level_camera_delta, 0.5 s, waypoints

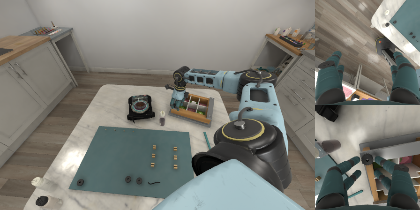R 123 558 542, 0 100 0, 54 0 84, 31, tips 19 -24 131, 19 24 131, -19 23 131, -19 -23 131. L -480 177 -110, 0 100 0, 85 0 53, 112, tips 19 66 131, 19 -66 131, -19 -66 131, -19 66 131. Base. Head -43 46. Camera 652, 0 71 70, 100 0 0

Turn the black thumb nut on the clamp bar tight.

R504500512500414500501t500500500i500500500m500500500r500500500 L500500500500498500500 B500500500
